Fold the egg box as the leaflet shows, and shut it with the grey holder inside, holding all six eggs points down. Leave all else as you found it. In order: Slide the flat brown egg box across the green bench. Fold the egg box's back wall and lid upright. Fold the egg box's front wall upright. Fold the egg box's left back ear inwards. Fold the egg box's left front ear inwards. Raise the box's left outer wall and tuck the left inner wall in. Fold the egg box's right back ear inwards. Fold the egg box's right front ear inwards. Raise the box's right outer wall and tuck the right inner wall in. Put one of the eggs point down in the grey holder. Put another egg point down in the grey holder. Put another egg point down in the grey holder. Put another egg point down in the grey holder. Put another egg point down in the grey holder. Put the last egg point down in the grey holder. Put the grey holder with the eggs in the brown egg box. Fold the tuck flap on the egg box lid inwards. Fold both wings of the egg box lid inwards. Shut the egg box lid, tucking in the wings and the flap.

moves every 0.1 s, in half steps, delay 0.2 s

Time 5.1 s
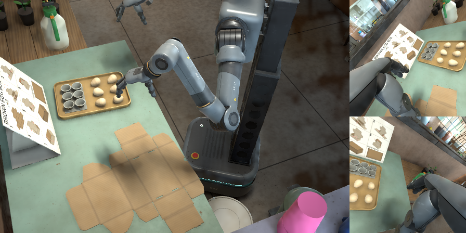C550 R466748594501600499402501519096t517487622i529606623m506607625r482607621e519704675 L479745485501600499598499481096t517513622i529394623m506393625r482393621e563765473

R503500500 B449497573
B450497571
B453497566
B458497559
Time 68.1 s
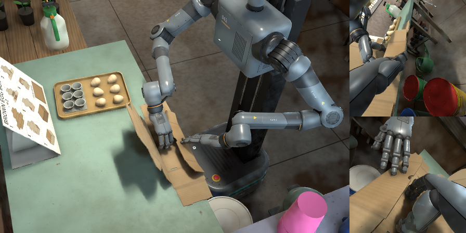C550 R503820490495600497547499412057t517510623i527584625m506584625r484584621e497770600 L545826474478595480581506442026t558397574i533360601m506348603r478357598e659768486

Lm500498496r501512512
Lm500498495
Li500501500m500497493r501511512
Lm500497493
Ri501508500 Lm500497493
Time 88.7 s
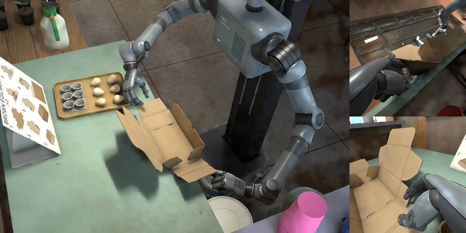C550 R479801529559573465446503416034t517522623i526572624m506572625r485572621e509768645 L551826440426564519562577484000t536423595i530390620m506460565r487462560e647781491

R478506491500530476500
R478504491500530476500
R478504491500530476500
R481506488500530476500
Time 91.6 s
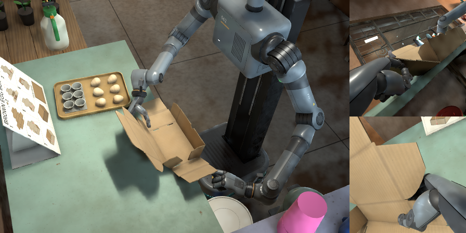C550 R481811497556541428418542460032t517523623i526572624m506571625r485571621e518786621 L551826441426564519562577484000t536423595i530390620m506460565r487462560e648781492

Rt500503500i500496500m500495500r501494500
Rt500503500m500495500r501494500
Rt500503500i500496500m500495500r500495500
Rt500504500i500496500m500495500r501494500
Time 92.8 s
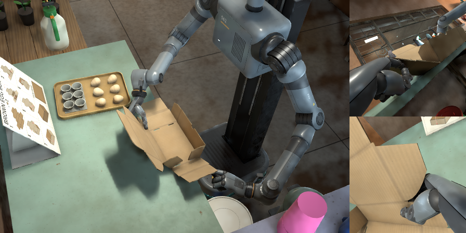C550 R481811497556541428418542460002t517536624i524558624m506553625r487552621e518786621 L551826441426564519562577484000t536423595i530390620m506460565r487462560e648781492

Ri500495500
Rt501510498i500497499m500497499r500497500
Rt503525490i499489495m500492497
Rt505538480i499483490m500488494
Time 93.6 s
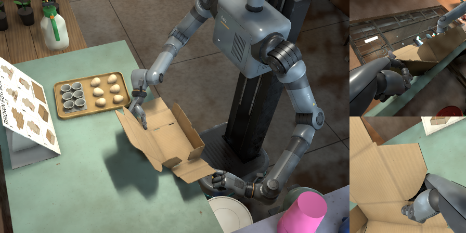C550 R481811497556541428418542460000t517540623i524554624m506552624r487550621e518786621 L551826441426564519562577484000t536423595i530390620m506460565r487462560e648781492

R506504502496500507500
R509508505494500516500
R513506506493500520500
R515504508491500522500
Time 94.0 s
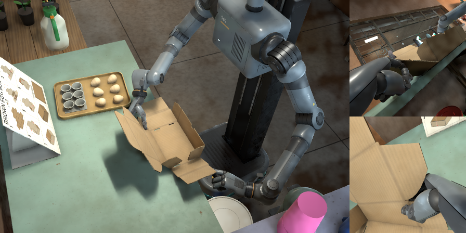C550 R482811497554542427417538459000t517540623i524554624m506551624r487548621e519786622 L551826441426564519562577484000t536423595i530390620m506460565r487462560e648781492

R516504506489500525500t505536480r500497498
R516506506489500525500
R517506507490500523500
R519508509490500523500
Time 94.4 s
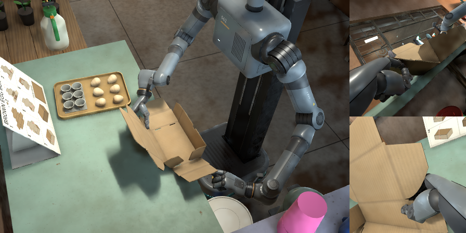C550 R484810498547544423412519458000t518541623i524556624m506551624r487547620e525788625 L551826441426564519562577484000t536423595i530390620m506460565r487462560e648781492

R519510509490498526500
R519512509492498525500
R519514509490500523500t503535480i498475487r500498499
R517514507491500522500
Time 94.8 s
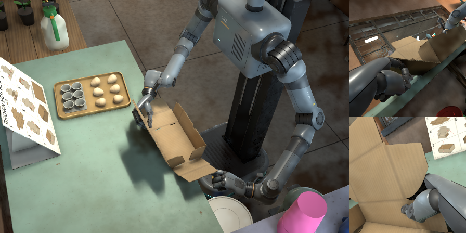C550 R486809499538545419410499457000t518541623i524556625m506551624r487547620e532790628 L551826441426564519562577484000t536423595i530390620m506460565r487462560e648781492

R512516505497500513500
hold
hold
R509518502500500503500
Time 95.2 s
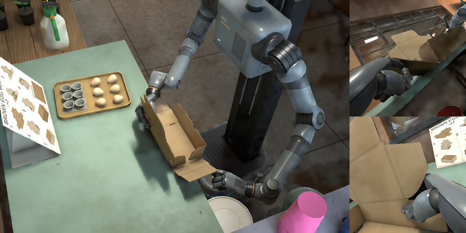C550 R489808500532544416411485458000t518541623i524556624m506551624r487548620e538791629 L551825441426564519562577484000t536423595i530390620m506460565r487462560e648781492

R512518505500500506500
R510518504
hold
Rt503534481m500486492
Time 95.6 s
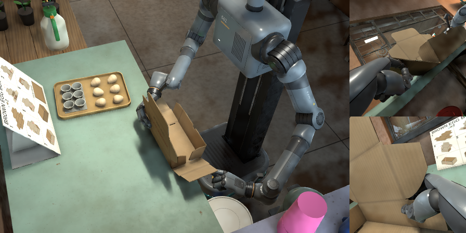C550 R490808501531544416411481458000t518541623i524556624m506552624r487549620e539791630 L551825441426564519562577484000t536423595i530390620m506460565r487462560e648781492

hold
L504500504
L536498526500500497500
L567496548498500493500
L572494566497500492500e566464561
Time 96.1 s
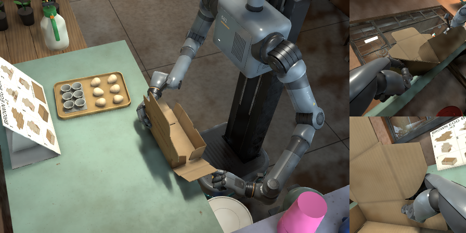C550 R490808501530544416411481458000t518541623i524556624m506552624r487549620e540791630 L551825441426564519562577484000t536423595i530390620m506460565r487462560e648781492

R504518501 L556492576498500493500e560462561
L524494588499502492500
L493494598499502492500
L472494601498500493500
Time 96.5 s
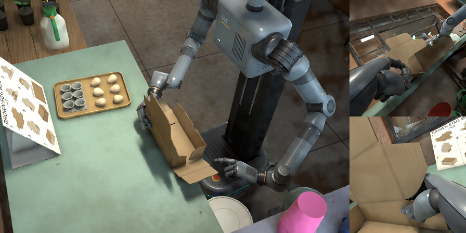C550 R490808501531544416411481458000t518541623i524555624m506552624r487549621e540791630 L565824455429568517566573483000t536423595i530390620m506460565r487462560e661774505

L459492595498500493500e518478540
L447492590500500494500e514482523
L440494583501500496500
Rt502534481 L433494558
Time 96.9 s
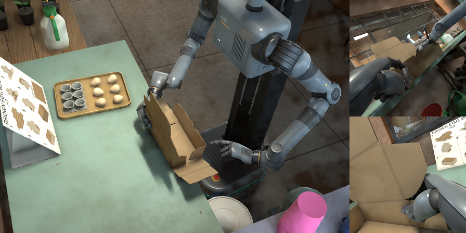C550 R490808501531544416411481458000t518541623i524555624m506552624r487549621e540791630 L561823476433573517570569482000t536423595i530390620m506460565r487462560e667768516

L431494530
L445498505
L464500492
L483500493
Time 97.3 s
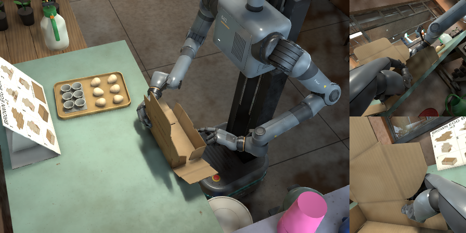C550 R490808501531544416411481458000t517541623i524555624m506552624r487549621e540791630 L546822490435574517572567482000t536423595i530390620m506460565r487462560e665771514

L494500495
hold
hold
L493502496
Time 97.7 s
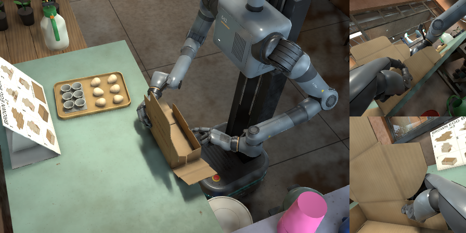C550 R490808501530544416411481458000t517541623i524555624m506552624r487549621e540791630 L543822488435574517571567481000t536423595i530390621m506460565r487462560e663772513

L491502495
L491502495
hold
hold
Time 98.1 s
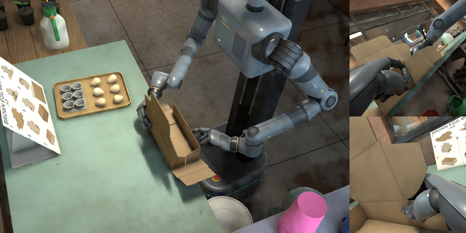C550 R490808501530544416411481458000t517541623i524555624m506552624r487549620e540791630 L542822488434574517571568481000t536423595i529390621m506460565r487462560e663772512

Rt502533482m500485491r500497499
L503502497
L530504484500500497500
L562506466499502499500i500499500
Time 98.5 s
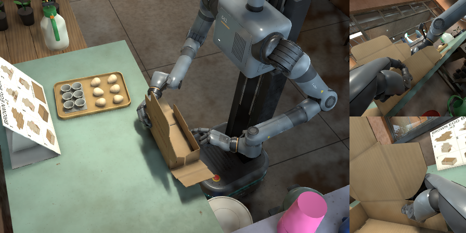C550 R490808501530544416411481458000t517541623i524555624m506552624r487549621e540791630 L542822488434574517571568481000t536423595i529391621m506460565r487462560e663773512

L570510447
L560510435502500504500e504496493
L549512426
L543514421502500504500
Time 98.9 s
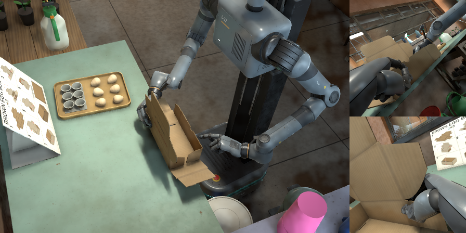C550 R490808501530544416411481458000t517541623i524555624m506552624r487549621e540791630 L554823479435574517571568481000t536423595i530389621m506460565r487462560e665770515

L537520418503502505500
L533528417502502507500
L529534416502500507500
L522534418503500508500e461524447
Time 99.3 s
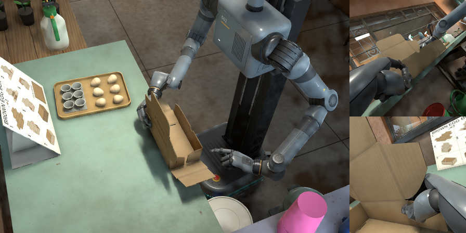C550 R490808501530544416411481458000t517541623i524555624m506552624r487549621e540791630 L563826463431570519568571482000t536423595i530389621m506460565r487462560e663772509

L507530423503500508500e457522440
L487524427502500507500
L460510443
L441494461501500501500
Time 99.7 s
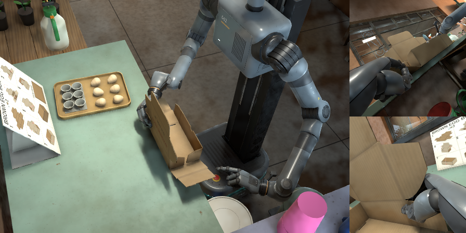C550 R490808501530544416411481458000t517541623i524555624m506552624r487549621e540791630 L567832445427565520563576483000t536423595i530389621m506460565r487462560e654778498

L436470488
L440448514
L449434530499506499500e520488502
Rt501533482 L455432535499512499500e519482490
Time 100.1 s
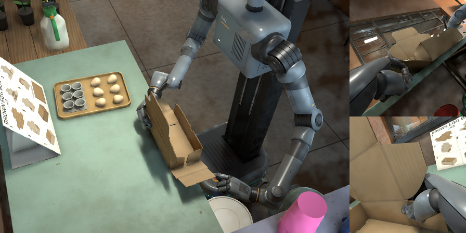C550 R490808501530544416411481458000t517541623i524555624m506552624r487549621e540791630 L555828439426564521562577483000t536423595i530389621m506460565r487462560e646781490

L452432527496518499500e507484474
L451438516494522500500
L455452508492524509500
L461470505487522518500i500499499
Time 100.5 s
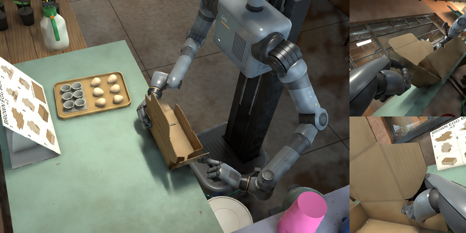C550 R490808501530544416411481458000t517541623i524555624m506552624r487549621e540791630 L545814446429566526561576475000t536423595i529391621m506460565r487462560e649778488

L465480504484522524500
L465484504485522526500
L465484504485522526500
L462486509484520524500
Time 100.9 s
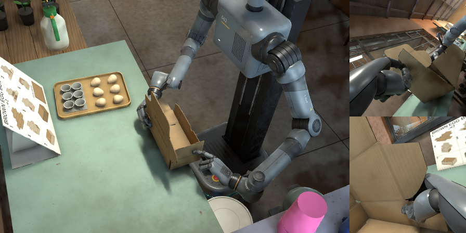C550 R490808501530544416411481458000t517541623i524555624m506552624r487549621e540791630 L537807447426559533545579458000t536423595i529391621m506460565r487462560e641780482

L452490524493514517500
L445494535501508511500
L463498526
Le498498496
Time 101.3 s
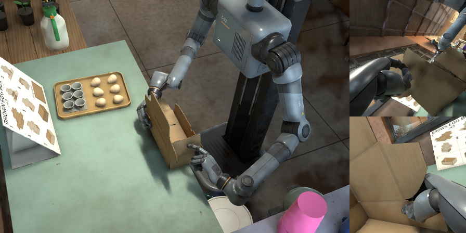C550 R490808501530544416411481458000t517541623i524555624m506552624r487549621e540791630 L527803451422549538525581448000t536423595i530390620m506460565r487462560e631783478

Rt500532482m500484490 L497500500500500500500
hold
hold
Li500500501
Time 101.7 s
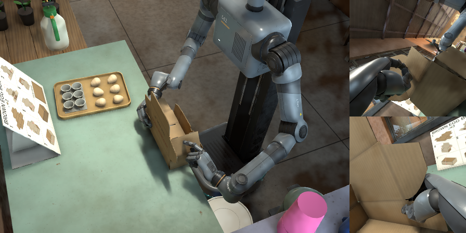C550 R490808501530544416411481458000t517541623i524555624m506552624r487549621e540791630 L524803453421548539524582448000t536423595i530390620m506460565r487462560e629783478

Lt499506508i500501501m500501504r500500501
Lt496528523i500503502m500499522r501503514
Lt492556530i500503502m500473551r500490545
Lt486579520i499507503m500441554r497453560
Lt485564507i499506503m500442537r495436547
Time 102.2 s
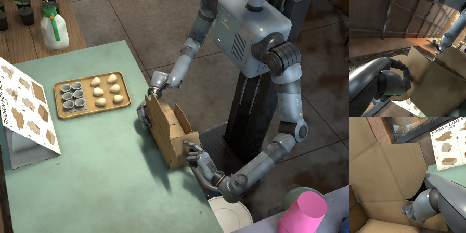C550 R490808501530544416411481458000t517541623i524555624m506552624r487549621e540791630 L524803453421548539524582448000t535430603i530390621m506461571r487464563e628784478

Lt488539497i500503501m500461510r495440518
Lt494516496m500481499
Lt498507498m500489499r499486497
hold
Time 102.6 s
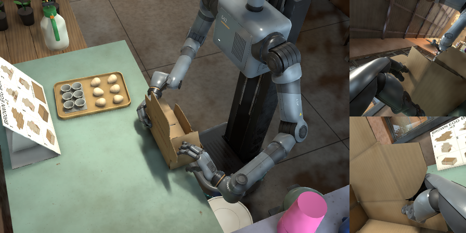C550 R490808501531544416411481458000t517541623i524555624m506551624r487549621e540791630 L524803453421548539524582448093t518508623i529394624m506402625r483402623e628784478

hold
Li500497499r500499500
hold
L497502500t500498501i500501500m500502500r500503500
L484502515500504500500t500493502i499508501m500508500r501509500
L471502530500506500500t500489502i499512501m500512500r501513500
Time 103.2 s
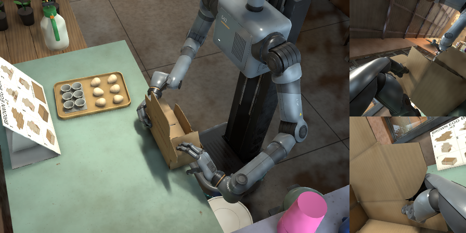C550 R490808501530544416411481458000t517541623i524555624m506551624r487549621e540791630 L524803453421548539524582448096t517513622i529395624m506393625r482393621e628784478

L474506530t500486501i499510500m500512500r501512500
L483510522m500512500r501513500
L490514518i499507499m500512500r501513500
L492514515499500499500i499510500m500512500r501512500
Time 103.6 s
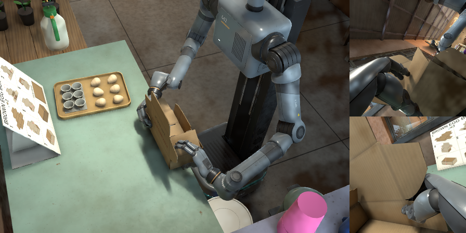C550 R490808501531544416411481458000t517541623i524555624m506551624r487549621e540791630 L520803458422547542522582448082t517504624i528406626m506404625r483406621e626785479

L494514513497500497500t499498498i499511500m500512500r501512500
L492512512493500496500t499492499i500499500m500512500r501512500
L494510510487500494500t501500500i500499500m500505500r500501500
L494508510481500491500t503494501i500502500m500498500r500496500
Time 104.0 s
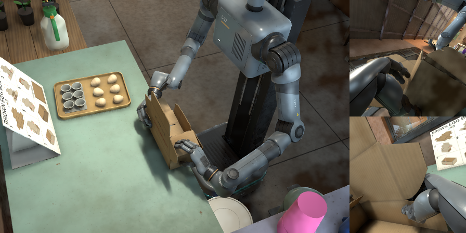C550 R490808501531544416411481458000t517541623i524555624m506551624r487549621e540791630 L519806462423549541523581446062t516496623i527414625m506421625r485422621e627785481

L494506510477500490500i500505500
L494506510477500490500i500504500
L495508509477502490500
L495508506475502489500t503495500i500501500
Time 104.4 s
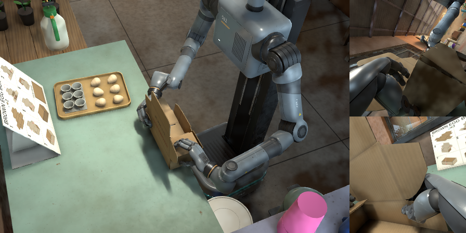C550 R490808501531544416411481458000t517541623i524555624m506551624r487549621e540791630 L519807463426558534527572437060t515494624i527414625m506422625r485421621e629784480

L493510507475500489500e519484482
L496510507474500487500t502493500i500504500m500503500r500504500e519482482
L496510507474500487500e515484484
L498510506474500487500t502494500i500505500m500504500r500505500
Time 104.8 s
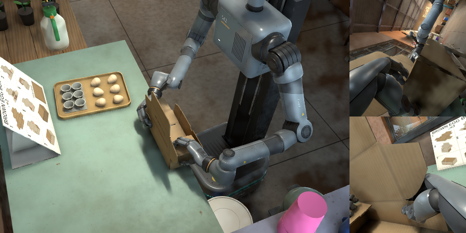C550 R490808501531544416411481458000t517541623i524555624m506551624r487549621e540791630 L518809463431569522532557424057t516492624i527415625m506421625r485421621e633781477

L498512506475500489500t502494500i500504500m500504500
Rt501532484i498475487m500484490 L497512503475500489500t502493500i500504500r500503500
L499510501477500490500t502493500m500503500r500503500
L499512501478500489500t502493500i500504500m500503500r500504500
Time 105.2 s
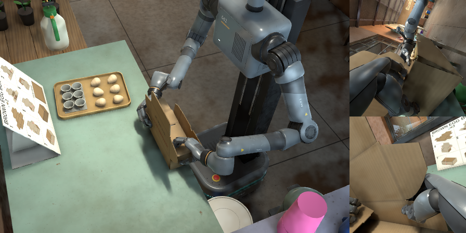C550 R490808501531544416411481458000t517541623i524555624m506551624r487549621e540791630 L518811464438578506537536414049t516488624i527420625m506425625r485426621e636777472

L500516500475500489500t501493499i500504499m500504499r500504500
L500520500474500487500t501492499i500505499m500504499
L501522499474500487500t501491499i500506500m500504499r500503500
L501522499475500489500t501491499i500505500m500504500r500503500
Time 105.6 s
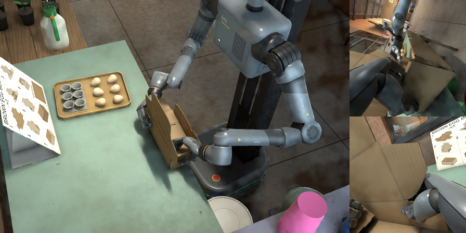C550 R490808501531544416411481458000t517540623i524554624m506551624r487549621e540791630 L519813463443582493539519410041t517484624i526423624m506429625r485430621e637775470

L501516499483500493500t501491499i500506500m500504500r500503500
Lt501490499i500506500m500504500r500503500
Lt502489498i500506499m500505499r500503500
Lt502487498i500506499m500505499r500504500
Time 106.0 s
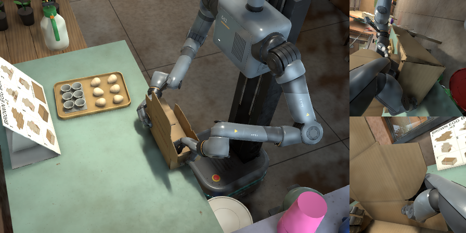C550 R490808501531544416411481458000t517540623i524554624m506551624r487549621e540791630 L520816462449584479539501408031t516478623i526429624m506433624r486433621e637773468

Lt502486497i500506499m500505499r500504500
Li500505499
Lt502491499i500502500
Lt502495499i500499500m500501500
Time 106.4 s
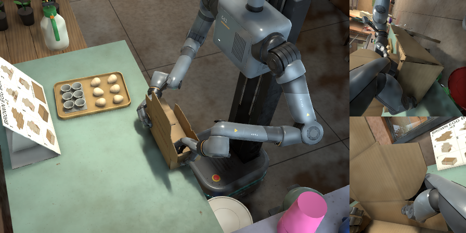C550 R490808501531544416411481458000t517540623i524554624m506551624r487549621e540791630 L520816462450584478540500408023t516476623i525434624m506437624r486437621e637773468

Li501498500
L499502499504498501500t502483496i500504499m500503499
L500500494510494504500t503479495i499508498m500504499
L499500492516490506500t503478494i499510498m500506498r500502500
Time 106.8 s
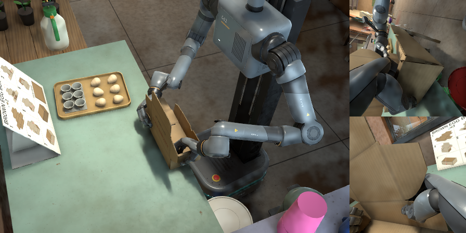C550 R490808501531544416411481458000t517540623i524554624m506551624r487549621e540791630 L520816462449584478540500408024t516476623i525434624m506438624r486439621e637773468

L497498495520488507500t503480494i499509498m500508498r500503500
L498496496522486511500t502481494i499507498m500509497r500504500
L498496493522486511500t503481494m500509497r500504499
L498498493519488512500t503480493i500506498m500508497r500505498
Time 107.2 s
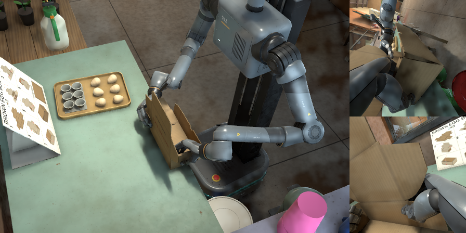C550 R490808501531544416411481458000t517540623i524554624m506551624r487549621e540791630 L520816460448584483545510411011t516469622i525441622m506441623r486440621e639774470

L499498492515490510500t504480493i500505499m500508497r501507497
L501498493510492506500t504479492i500506498m500510496
L500498494t505477491i499506498m500512495r501510496
Lt506476491i499507498m500513495
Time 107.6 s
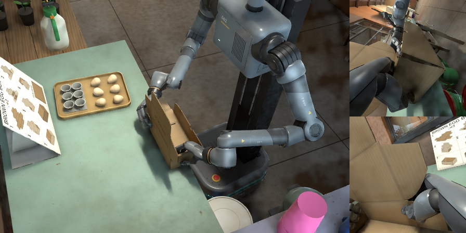C550 R490808501531544416411481458000t517540623i524554624m506551624r487549621e540791630 L520816460442581490551526418005t515466622i524446621m506442624r486437622e641776475

Lt506475490
Lt506474490i499508497m500513494
Lt507473489r501511495
Lt506475490r501510497
R504520501501498501500 L500506494496500499500t503488497i500503499m500506498r500505498
R510520504502498504500 L501516496491504495500t500501500i500499500m500499500r500499500
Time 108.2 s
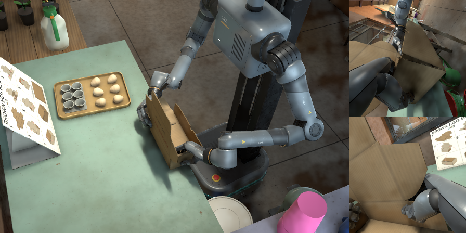C550 R490808501531544416411481458000t517540623i524554624m506551624r487549621e540791630 L520816460442581490551527419004t515466622i524447622m506443625r486437622e641776475

R509520505502500504500 L501522499491504495500
R506520502 L503526497
L500520497
L500516497
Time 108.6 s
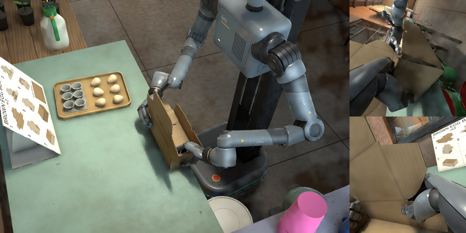C550 R491808501530544415412478458000t517540623i524555624m506551624r487549621e541791631 L521818460444582487550521416007t514467622i524446622m506441625r486436622e640776474

L500516497t501501500i500497501m500502499r500504499
Rt501532483i498475486m500483489r500498500 Lt503499501i500495502r501509499
L500512497500502500500t503494499i500498501m500503498
Lt502489497i500502499m500504498r500504498
